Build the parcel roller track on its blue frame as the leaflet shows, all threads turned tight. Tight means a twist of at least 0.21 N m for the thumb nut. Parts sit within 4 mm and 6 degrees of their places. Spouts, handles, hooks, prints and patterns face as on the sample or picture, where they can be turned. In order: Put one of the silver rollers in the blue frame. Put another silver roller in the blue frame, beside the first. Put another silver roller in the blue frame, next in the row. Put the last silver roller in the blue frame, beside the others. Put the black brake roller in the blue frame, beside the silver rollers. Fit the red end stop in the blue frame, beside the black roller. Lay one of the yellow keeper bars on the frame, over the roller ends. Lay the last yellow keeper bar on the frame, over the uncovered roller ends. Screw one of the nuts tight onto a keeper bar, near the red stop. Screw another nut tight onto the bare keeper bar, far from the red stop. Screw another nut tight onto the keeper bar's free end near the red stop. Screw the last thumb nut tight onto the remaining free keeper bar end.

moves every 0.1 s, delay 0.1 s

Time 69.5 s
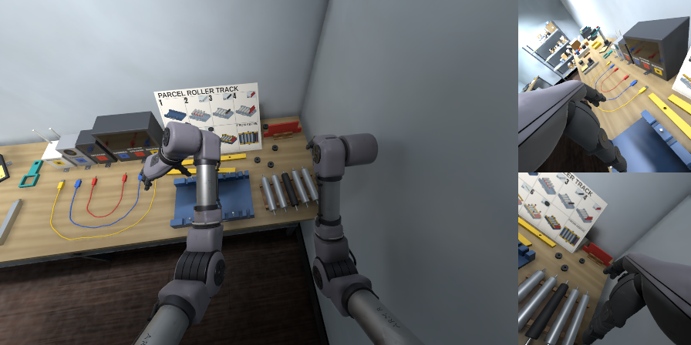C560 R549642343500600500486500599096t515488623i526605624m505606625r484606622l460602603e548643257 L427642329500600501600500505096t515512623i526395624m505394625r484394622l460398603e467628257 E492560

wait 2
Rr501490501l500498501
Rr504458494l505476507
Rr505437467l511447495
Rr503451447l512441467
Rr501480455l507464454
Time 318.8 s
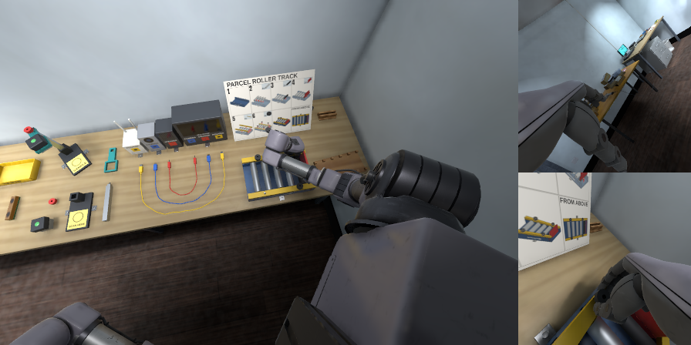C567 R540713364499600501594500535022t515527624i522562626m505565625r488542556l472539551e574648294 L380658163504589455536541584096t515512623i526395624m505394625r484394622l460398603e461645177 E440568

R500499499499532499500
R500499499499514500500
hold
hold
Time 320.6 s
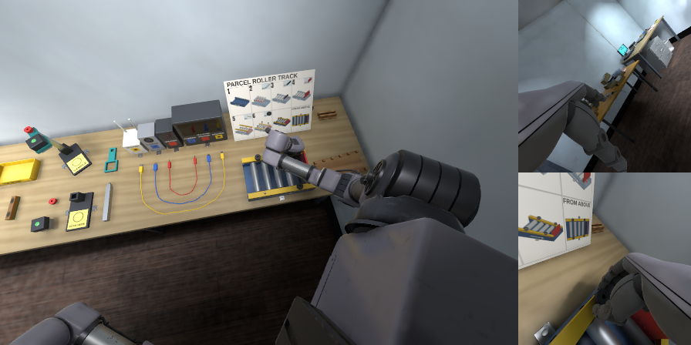C567 R540713364500600500583500555031t515522624i522568626m505569626r488542556l472539551e574648294 L380658163504589455536541584096t515512623i526395624m505394625r484394622l460398603e461645177 E440568

R500500499500442501500t500501500i500502499r500498506l500498505
R500499500500442501500t500502500r500500505l500500504
R500499500500442501500i500499500l500500503
R499500499500441501500r500500502l500500502
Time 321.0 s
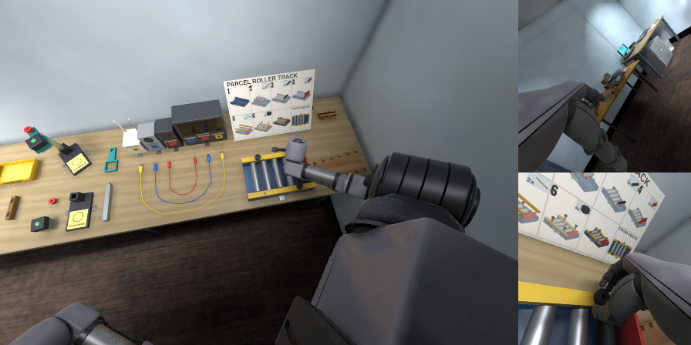C567 R539713363501600499515500599034t515522624i523571625m505571626r489540564l473538558e594642289 L380658163504589455536541584096t515512623i526395624m505394625r484394622l460398603e460645177 E440568

R500500499500443502500
R501500499500448502500l500500501
R501499500500454501500
R500499500500458501500
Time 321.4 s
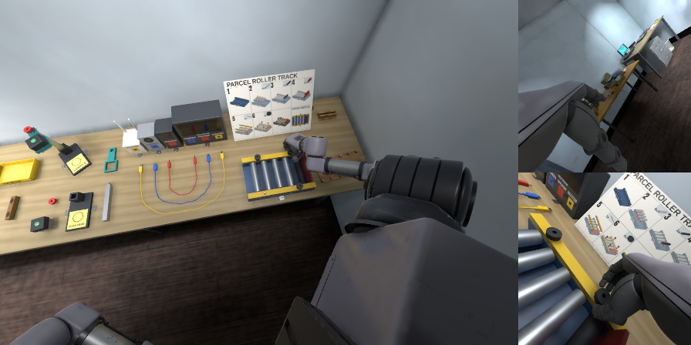C567 R539713362501600500441500581033t515523624i523571625m505571626r489540566l473537559e610628297 L380658163504589455536541584096t515512623i526395624m505394625r484394622l460398603e460645177 E440568

R500499501499464501500
R501499501499468501500
R501499501500470500500
R501500500500470500500
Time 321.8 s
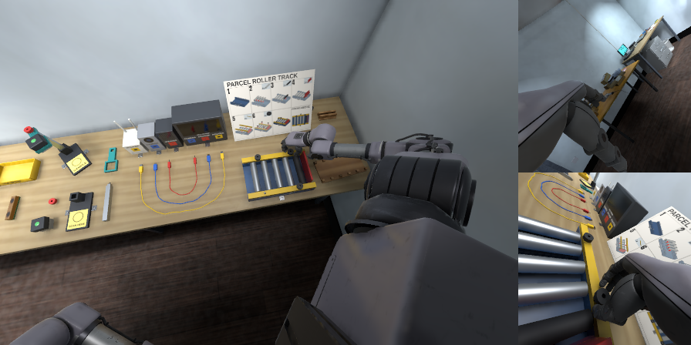C567 R540713362500600500409500542033t515523624i523571625m505571626r489540566l473537560e612619308 L380658163504589455536541584096t515512623i526395624m505394625r484394622l460398603e461645177 E440568

R500500500499468500500
R499499500499468500500
R499498500499468500500
R500499499499460500500
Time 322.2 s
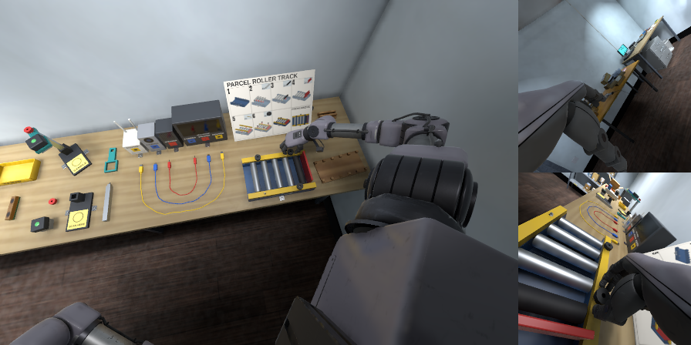C567 R540713362500600501400500499033t515523624i523571625m505571626r489540566l473537560e608612320 L380658163504589455536541584096t515512623i526395624m505394625r484394622l460398603e461645177 E440568

R501499500499449500500
R500499500499443500500
R500499500499442500500
R501500500500441499500
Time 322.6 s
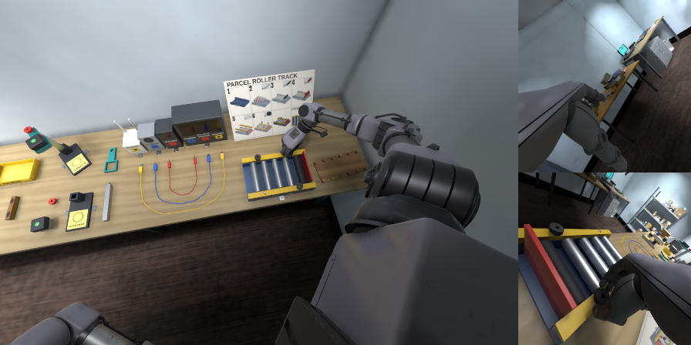C567 R540713362499600501426500433033t515523624i523571625m505571626r489540566l473537560e596620324 L380658163504589455536541584096t515512623i526395624m505394625r484394622l460398603e461645177 E440568

R501500500500442498500
R501500500500446498500
R500500500499453498500
R501500500500469498500
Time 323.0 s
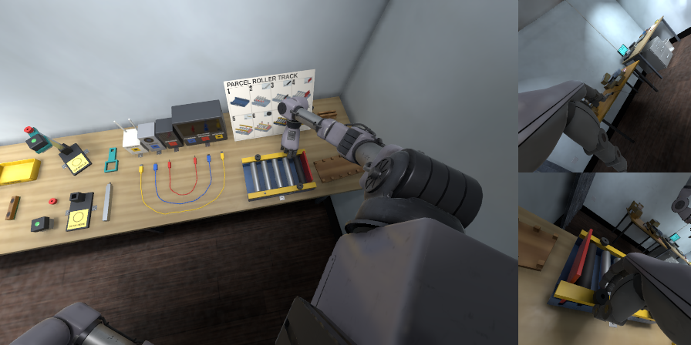C567 R540713363498600500496500400033t515523624i523571625m505571626r489540566l473537560e575631324 L380658163504589455536541584096t515512623i526395624m505394625r484394622l460398603e461645177 E440568

R501499500500488498500
R502499501
hold
Ri500499500m500498499
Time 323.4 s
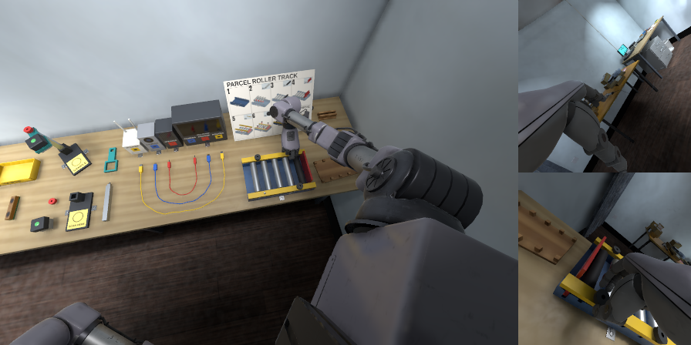C567 R540712363499600500514500401033t515523624i523571625m505571626r489540566l473537560e568634322 L380658163504589455536541584096t515512623i526395624m505394625r484394622l460398603e461645177 E440568

R500501499500502499500t500504500i500495500m500494499
R501500500500504499500
R500500500500508500500t500504500i500495500m500495500
R500500500500511500500t500499500i500495500m500496500
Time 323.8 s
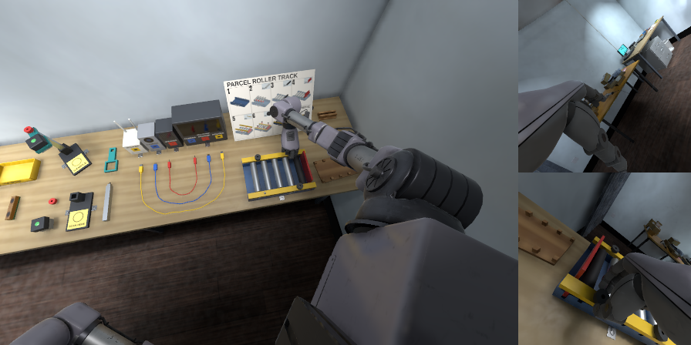C567 R540712363500600500511500401026t515525624i522566625m505566625r489540566l473537560e568634322 L380658163504589455536541584096t515512623i526395624m505394625r484394622l460398603e461645177 E440568

R501500499500520500500i500495500m500496500
R500500500500529500500t500501500i500499500m500499500
R500500501500541500500t501511498i500496499m500497499l500500499
R499500501501551500500t502522494i499491497m500491496r500500497l500500498
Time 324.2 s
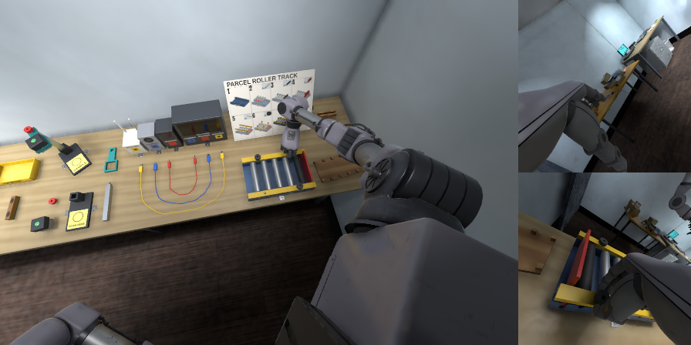C567 R540713362501600500477500403024t515525625i522563626m505565626r489540566l473537560e575631324 L380658163504589455536541584096t515512623i526395624m505394625r484394622l460398603e460645177 E440568

R500500500501557501500t502528490i499486494m500486493l500500497
R500499500500558501500i499485495r500500497
R499499501500558501500t502527491i499485495m500485494r500500497l500500498
R500500501500557500500l500500498
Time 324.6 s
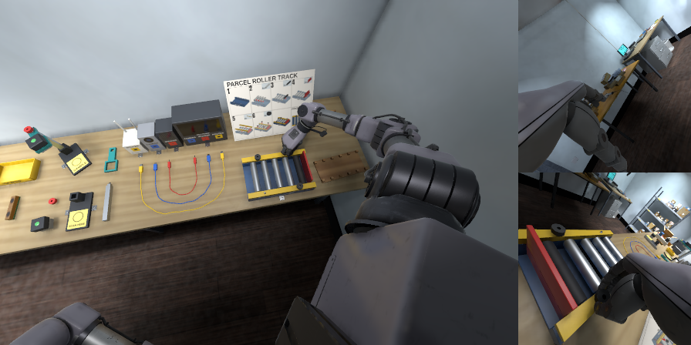C567 R540713362501600500414501448021t515528624i522562625m505565625r489540562l473537557e595621324 L380658163504589455536541584096t515512623i526395624m505394625r484394622l460398603e460645177 E440568

R500500501501550500500r500500497l500500498
R500500501501540501500
R501500501501533501500t503526490r500501497l500501498
R501500501501531500500
